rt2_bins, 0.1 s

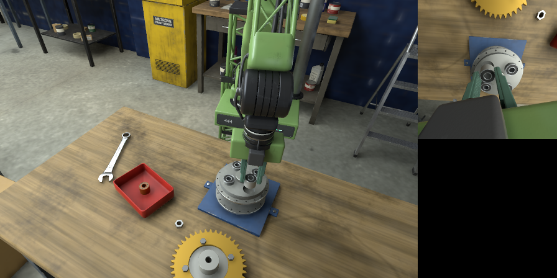R 659 87 124, 3 0 -100, 13 -99 0, 29. Camera 1101 100 617, -74 -20 -64, -28 96 1

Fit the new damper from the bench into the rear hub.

0 128 128 127 128 128 128 254
